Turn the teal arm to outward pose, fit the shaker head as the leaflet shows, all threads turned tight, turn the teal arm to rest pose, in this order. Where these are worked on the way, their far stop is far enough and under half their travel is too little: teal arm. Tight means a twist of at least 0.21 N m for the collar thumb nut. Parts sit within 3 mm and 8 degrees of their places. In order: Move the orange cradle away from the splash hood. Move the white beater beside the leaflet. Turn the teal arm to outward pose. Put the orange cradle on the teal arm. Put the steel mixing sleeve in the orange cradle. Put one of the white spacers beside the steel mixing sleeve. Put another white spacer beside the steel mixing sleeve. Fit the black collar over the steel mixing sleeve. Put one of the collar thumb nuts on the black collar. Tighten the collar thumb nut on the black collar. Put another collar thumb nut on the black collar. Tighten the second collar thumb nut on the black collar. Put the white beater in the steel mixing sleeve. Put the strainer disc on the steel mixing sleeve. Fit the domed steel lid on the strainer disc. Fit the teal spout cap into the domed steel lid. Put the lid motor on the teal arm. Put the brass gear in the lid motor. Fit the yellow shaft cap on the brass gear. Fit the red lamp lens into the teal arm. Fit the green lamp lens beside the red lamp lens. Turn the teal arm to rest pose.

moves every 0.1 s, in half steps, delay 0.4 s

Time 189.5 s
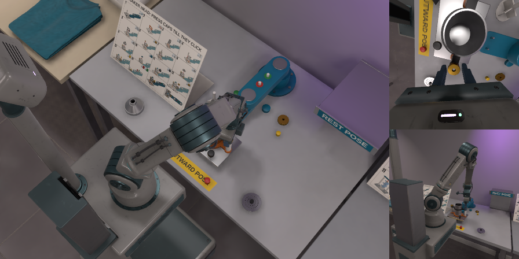C563 R519855423500600500530500595038e494732369

R500500500500502500482
hold
hold
hold
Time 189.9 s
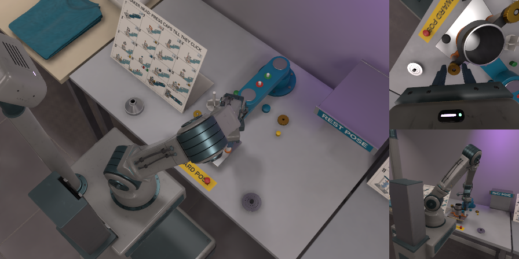C563 R519855424500600500490500599038e497735365

R500500500500516500500
R500500500500556500500
R500500500500590500500
R500500500500602500500
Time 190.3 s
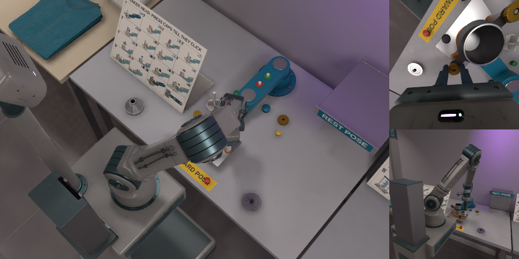C563 R519855424500600500490500600028e497735365

R500500500500604500500
R500498500498604499500
R500498500498604499500
R500498500500604500500e482490529
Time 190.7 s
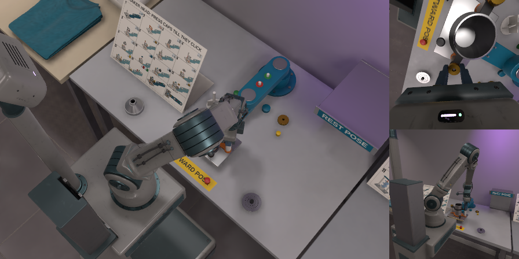C563 R519855424500600500527500596028e494732369

R500498500500604500500
R500498500498604499500
R500498500498604499490
R500498500500604500500
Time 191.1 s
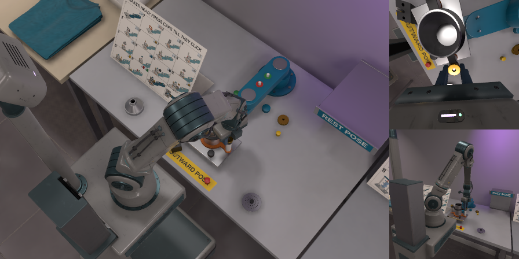C563 R519855424500600500587500550028e489728377

R502498501500604500500
R502498501498604499500
R502498501498604499500
R502498501500604500500e489496517
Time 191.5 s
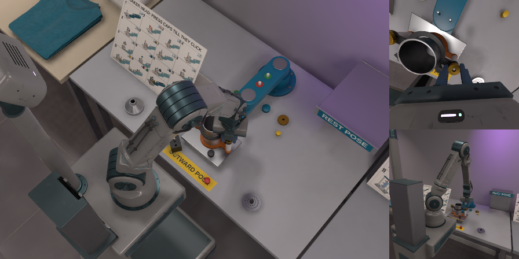C563 R519855424500600500597500474027e485726384

R502498501500602500500
R502498501498604499500
R503498499498604499500
R503496499500604500500
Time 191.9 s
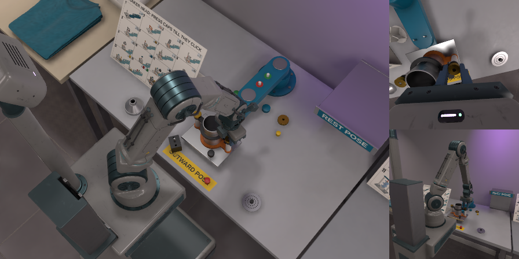C563 R519855424500600500550500414027e481725390

R501496498500604500500
R501496498498604499500
R501496498498604499500
R500496500500604500500
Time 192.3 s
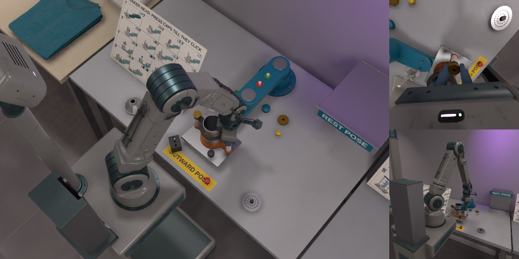C563 R519855424500600500476500403027e479724394

R500496500500604500500e490500515
R500496500500604500500
R501496498500604500500
R501496498500604500500
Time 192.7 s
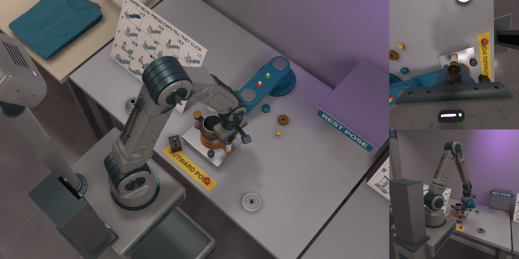C563 R519855424500600500415500448027e476724399

R501496498500588500500
R500496500500548500500
hold
hold
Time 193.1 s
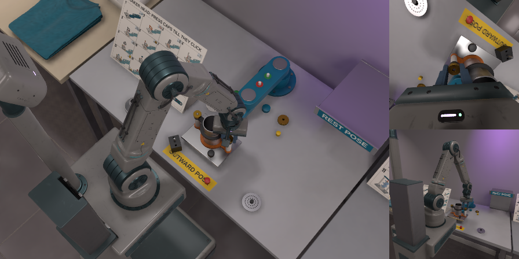C563 R519855424500600501403500523027e474724403

R500496500500500500510
hold
R500498500499496502500
R500500500499464502500
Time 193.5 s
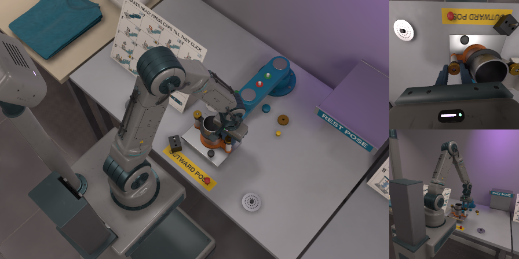C563 R519855424500600501420500560027e472724406

R500500500500424500500
R499500497500402500500
R498500499500396500500e515498474
R500500500500396500500
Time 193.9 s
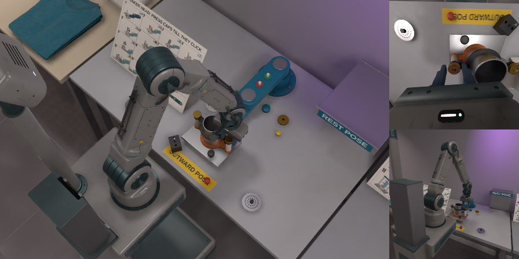C563 R519855424500600501420500560037e472724405

R500500500502396501500
R500500500502396501500
R500500500500396500500
R500500500500396500500
